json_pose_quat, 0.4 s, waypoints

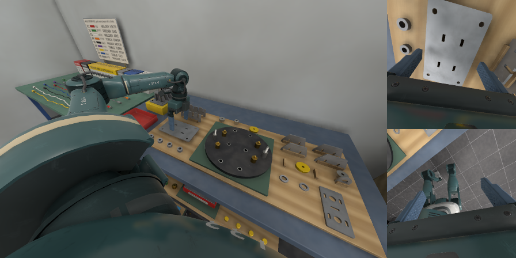R 303 -180 344, 0 0 -100, 0 -100 0, 110. L 365 492 62, -11 -4 -99, 93 34 -12, 110. Base. Head 49 40. Camera 85 64 442, 50 58 -64, 76 -65 0
{"right": {"position": [0.303, -0.180, 0.344], "rotation": [0.000, -1.000, 0.000, 0.000], "gripper": 0.110}, "left": {"position": [0.365, 0.492, 0.062], "rotation": [0.035, -0.572, -0.818, 0.047], "gripper": 0.110}, "base": [0.000, 0.000, 0.000], "head": [0.857, 0.697]}

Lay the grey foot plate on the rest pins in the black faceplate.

{"left": {"position": [0.358, 0.489, 0.036], "rotation": [0.031, -0.572, -0.818, 0.047]}}
